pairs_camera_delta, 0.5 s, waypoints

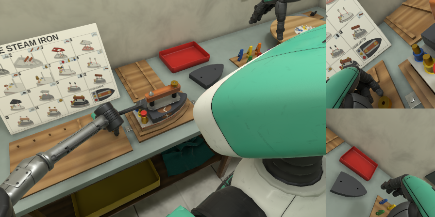R 325 -256 691, 2 66 75, -45 -66 60, 96, tips 15 -12 123, 21 106 124, 4 106 125, -13 107 122, -28 104 102. L -178 68 786, -1 63 78, 46 69 -56, 24, tips 15 -19 125, 15 -72 126, 6 -44 74, -10 -41 65, -22 -39 59. Base. Camera 655, -2 -67 -75

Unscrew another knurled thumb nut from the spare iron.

R: position x=+0 y=+0 z=+0 | L: position x=+24 y=-65 z=-55 rotation rx=+0.4 ry=+2.7 rz=+3.2 grip=-3 thumb thumb_x=+0 thumb_y=-2 thumb_z=+0 index index_x=+0 index_y=+0 index_z=+0 middle middle_x=+0 middle_y=+0 middle_z=+0 ring ring_x=+0 ring_y=+1 ring_z=+1 little little_x=+0 little_y=+0 little_z=+0 | base forward=+0 left=+0 turn_left=+0.0
